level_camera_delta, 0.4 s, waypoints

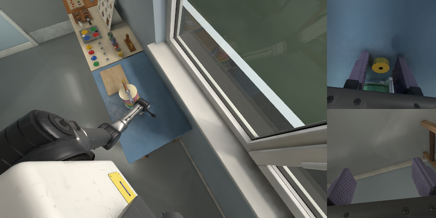R -248 835 -445, 0 100 0, -32 0 95, 94. L -160 985 365, -9 99 10, -73 0 -68, 42. Base. Head 46 69. Camera 1001, 0 93 36, 100 0 0

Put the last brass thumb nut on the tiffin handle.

R500499500500499501500 L500500500499501500458 B500500500
